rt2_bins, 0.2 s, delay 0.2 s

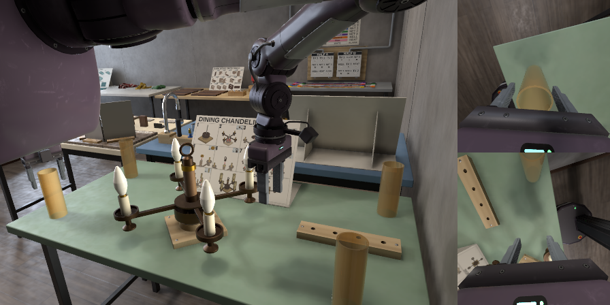R 365 -319 996, -1 0 -100, -97 24 0, 53. L 409 450 912, 0 0 -100, 93 -37 0, 77. Base. Camera -231 -474 1308, 87 37 -33, 37 -93 -5

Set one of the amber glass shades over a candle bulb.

0 128 128 128 128 128 128 132 128 128 128 128 128 128 138 128 128 128
